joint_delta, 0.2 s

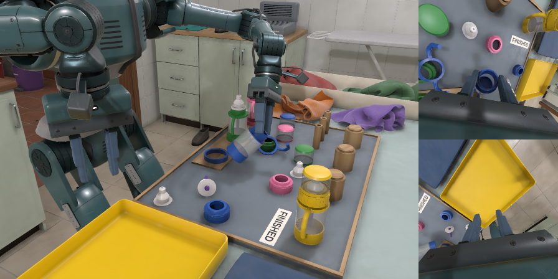R joints 121 79 -116 113 -83 92 -113, 381 -384 1015, 0 0 -100, -56 -83 0, 34. L joints 76 39 -84 102 -95 63 61, 480 64 924, 13 -44 -89, -2 -90 44, 43. Torso joints 404. Base. Camera 755 -716 1291, -43 79 -43, 88 48 0

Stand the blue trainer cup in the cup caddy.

L498520501541482482437492 B500500500
